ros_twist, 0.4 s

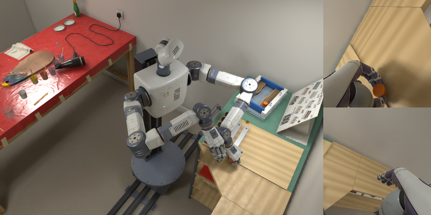R 551 -73 1160, 0 0 -100, 100 0 0, 96, tips 15 -12 123, 21 106 124, 4 106 125, -13 107 122, -28 104 102. L 552 129 863, -12 22 -97, -99 -10 10, 23, tips 14 -27 124, 25 -65 126, 7 -66 125, -10 -40 62, -21 -39 56. Base. Camera 994 -742 2296, -53 41 -74, 61 80 1

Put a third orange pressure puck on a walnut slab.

right_twist: {linear: {x: 0.000, y: 0.000, z: 0.000}, angular: {x: 0.00, y: 0.00, z: 0.00}}
right_gripper: {position: 0.096}
right_thumb: {thumb_x: 0.000, thumb_y: 0.000, thumb_z: 0.000}
right_index: {index_x: 0.000, index_y: 0.000, index_z: 0.000}
right_middle: {middle_x: 0.000, middle_y: 0.000, middle_z: 0.000}
right_ring: {ring_x: 0.000, ring_y: 0.000, ring_z: 0.000}
right_little: {little_x: 0.000, little_y: 0.000, little_z: 0.000}
left_twist: {linear: {x: -0.042, y: 0.144, z: 0.106}, angular: {x: -0.01, y: -0.14, z: 0.35}}
left_gripper: {position: 0.008}
left_thumb: {thumb_x: 0.002, thumb_y: 0.000, thumb_z: 0.000}
left_index: {index_x: 0.000, index_y: 0.000, index_z: 0.000}
left_middle: {middle_x: 0.000, middle_y: 0.000, middle_z: 0.000}
left_ring: {ring_x: 0.000, ring_y: -0.002, ring_z: -0.008}
left_little: {little_x: -0.001, little_y: 0.000, little_z: -0.004}
cmd_vel: {linear: {x: 0.000, y: 0.000}, angular: {z: 0.000}}
